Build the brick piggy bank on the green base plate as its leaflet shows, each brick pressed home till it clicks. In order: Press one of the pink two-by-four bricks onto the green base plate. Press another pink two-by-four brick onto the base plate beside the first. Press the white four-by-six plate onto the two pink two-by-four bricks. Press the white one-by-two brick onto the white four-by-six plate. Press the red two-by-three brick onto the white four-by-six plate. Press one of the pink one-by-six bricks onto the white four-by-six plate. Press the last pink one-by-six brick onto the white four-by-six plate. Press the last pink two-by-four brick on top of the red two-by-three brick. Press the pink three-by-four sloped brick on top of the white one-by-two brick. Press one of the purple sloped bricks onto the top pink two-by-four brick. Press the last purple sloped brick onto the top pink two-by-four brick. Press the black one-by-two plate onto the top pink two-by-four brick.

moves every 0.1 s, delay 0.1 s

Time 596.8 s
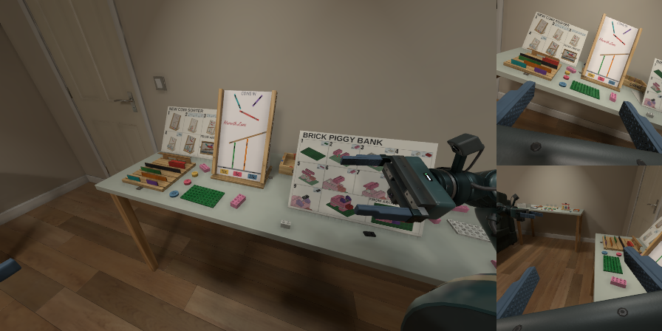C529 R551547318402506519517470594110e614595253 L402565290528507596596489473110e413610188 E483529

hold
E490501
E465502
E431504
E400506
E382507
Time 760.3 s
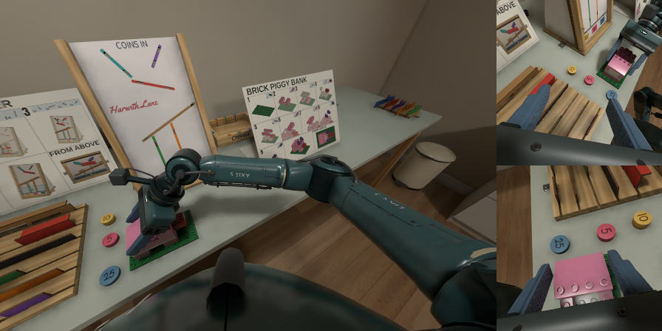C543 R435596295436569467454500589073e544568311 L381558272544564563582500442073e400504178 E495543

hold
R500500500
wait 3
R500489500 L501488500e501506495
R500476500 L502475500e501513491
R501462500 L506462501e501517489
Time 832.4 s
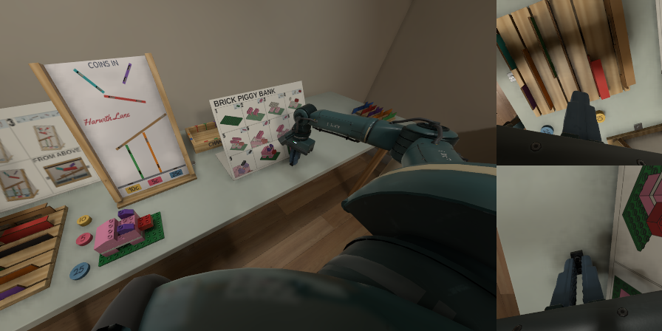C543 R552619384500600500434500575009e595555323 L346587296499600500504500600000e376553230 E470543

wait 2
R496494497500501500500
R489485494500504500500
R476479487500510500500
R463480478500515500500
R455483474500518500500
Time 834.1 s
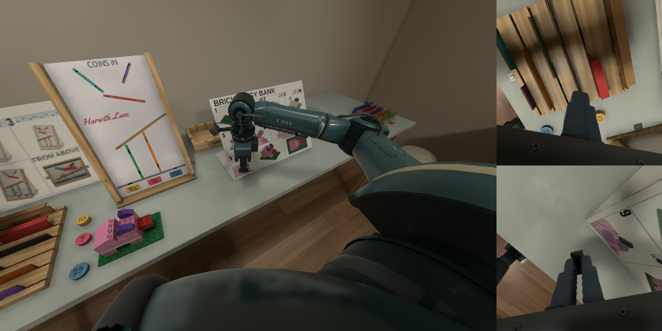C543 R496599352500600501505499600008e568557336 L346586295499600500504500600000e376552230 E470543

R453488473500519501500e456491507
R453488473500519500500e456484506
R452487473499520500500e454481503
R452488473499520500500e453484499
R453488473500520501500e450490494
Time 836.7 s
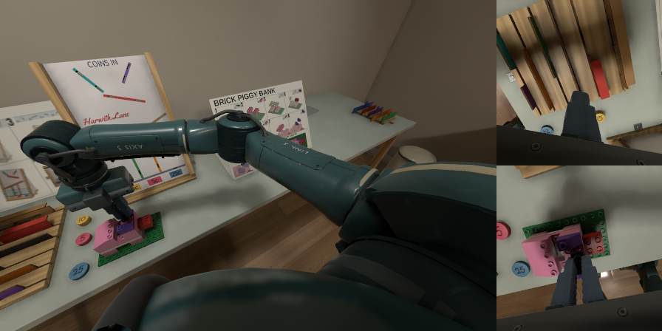C543 R423595309500600499589500545008e497548321 L346586295499600500504500600000e376552230 E470543

R500503500
R500504500
R500505500
hold
hold
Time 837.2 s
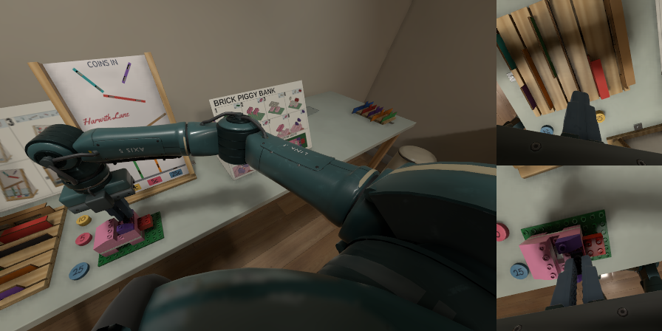C543 R423597309500600500589500545008e497549320 L346586295499600500504500600000e376552230 E470543

hold
R500503500
R500506500
R500507500
R500505500
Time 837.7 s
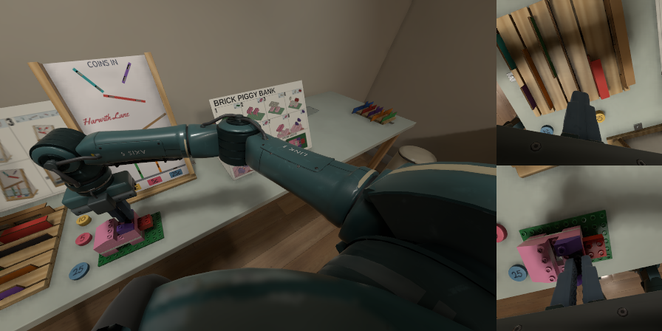C543 R423599309500600500589500545008e497549320 L346586295499600500504500600000e376552230 E470543

R500504500
R500503500
R500502500
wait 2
R500504500
R500507500
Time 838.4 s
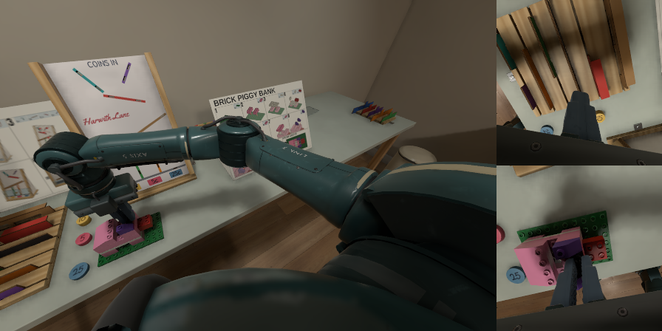C543 R423600309500600500589500545008e497550320 L346586295499600500504500600000e376552230 E470543

R500508500
R500508500
R500508500500500499500
hold
R500505500
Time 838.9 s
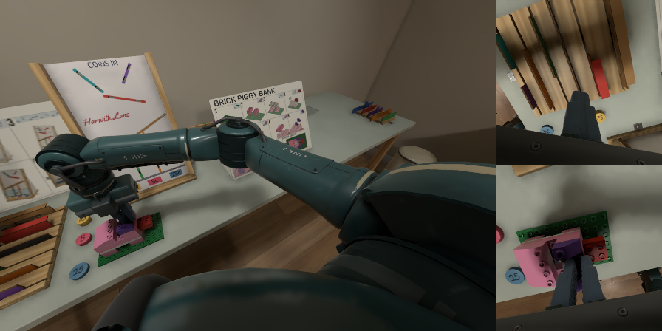C543 R423601309500600500589500545008e497551320 L346586296499600500504500600000e376553230 E470543

R500502500500500500500
R500501500
R500501500500500500510
R500501500500500500506
hold
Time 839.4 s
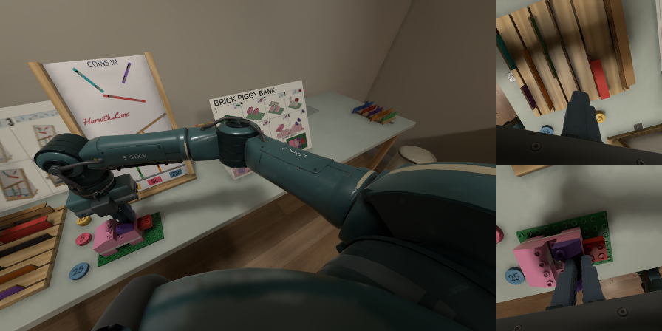C543 R423601309501600500589499545011e497550320 L346586295499600500504500600000e376552230 E470543

hold
hold
hold
R500489500 L500500500500500500540
R500475500500500500540 L500500500500500500540
R500459501500500501540 L500500500500500500540
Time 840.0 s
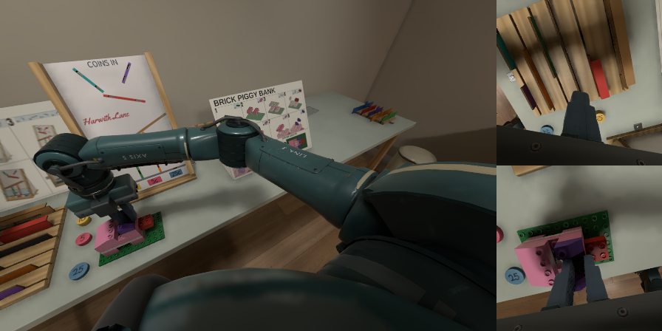C543 R423600309501600500589499545014e497550320 L346586295499600500504500600001e376552230 E470543

R500451501500500500540 L500500500500500500540
R500450501500500500540 L500500500500500500540
R500453500500500500532 L500500500500500500538
R500464500e499472497
R500475500
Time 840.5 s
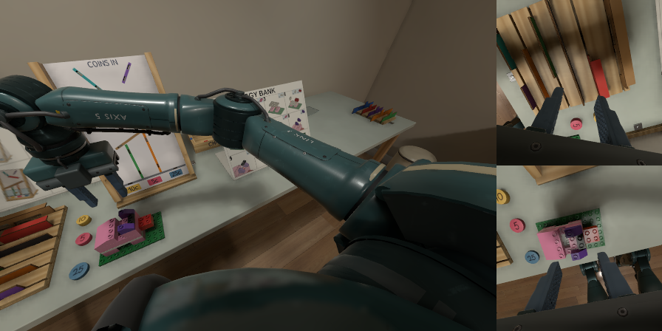C543 R423576309500600500589500545052e496537320 L346586295499600500504500600046e376552230 E470543

R500487501
hold
hold
hold
hold
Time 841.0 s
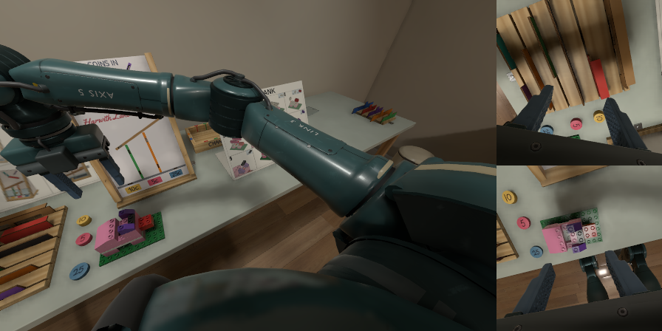C543 R424569309500600500589500545066e496531319 L346586295499600500504500600066e376553230 E470543

hold
hold
hold
hold
hold
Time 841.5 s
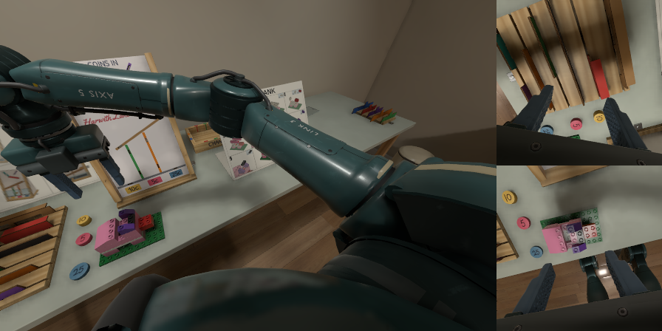C543 R424569309500600500589500545066e496532319 L346586295499600500504500600066e376553230 E470543

done
